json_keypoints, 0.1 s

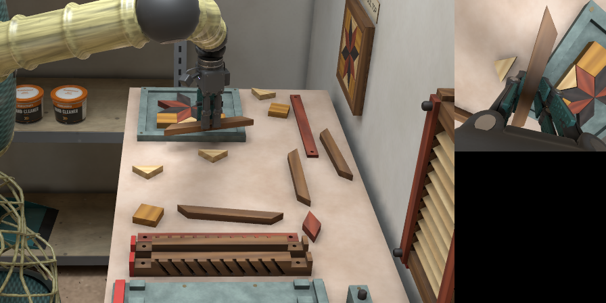R 670 1 80, 1 -1 -100, -16 99 -1, 27. Base. Camera 407 -1704 1005, 16 85 -51, 99 -16 4
{"arm": {"points": [669.5, 1.7, 200.4, 673.9, -22.2, 80.6, 666.5, 24.4, 80.3]}, "base": [0.0, 0.0, 0.000]}

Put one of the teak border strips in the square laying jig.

{"arm": {"points": [647.5, 32.3, 198.6, 647.5, 11.0, 78.5, 647.1, 54.1, 78.6]}}
